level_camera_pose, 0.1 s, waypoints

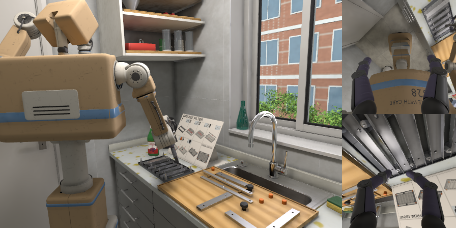R 15 485 1253, 29 96 3, -6 -1 100, 32, tips 0 -25 146, 0 24 146. L -428 48 1180, 0 100 0, 100 0 0, 126, tips 0 75 146, 0 -74 147. Base. Camera 552, -1 17 99, 100 4 0
R504621563529596503494499600032t500500500i500500500 L393512545500600500600500500126t500500500i500500500 B500500500

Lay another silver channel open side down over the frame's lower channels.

R510621558530596500505499600032
